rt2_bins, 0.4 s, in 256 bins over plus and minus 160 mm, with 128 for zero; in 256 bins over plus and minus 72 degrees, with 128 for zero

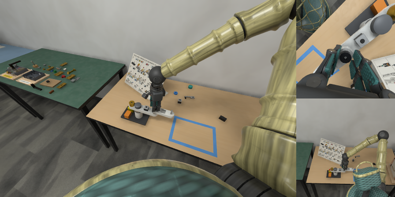R 556 -190 168, 1 1 -100, 100 -6 1, 34. Base. Head -16 45. Camera 129 -23 696, 68 -19 -71, -27 -96 0

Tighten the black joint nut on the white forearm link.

0 128 128 128 127 128 209 179 128 128 128 128 128
